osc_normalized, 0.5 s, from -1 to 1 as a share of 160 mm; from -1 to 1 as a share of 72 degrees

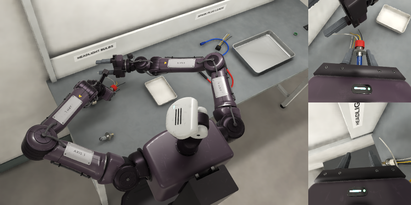R 657 116 1004, 42 89 -19, -26 -8 -96, 56. L 536 112 962, 34 -50 -79, -86 -50 -5, 41. Base. Camera -194 342 2110, 43 -30 -85, -43 -90 10

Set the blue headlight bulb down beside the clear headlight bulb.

[0.000, 0.002, 0.000, 0.000, 0.000, 0.000, -0.02, -0.183, 0.035, -0.425, -0.008, 0.006, -0.002, 0.51, 0.000, 0.000, 0.000]
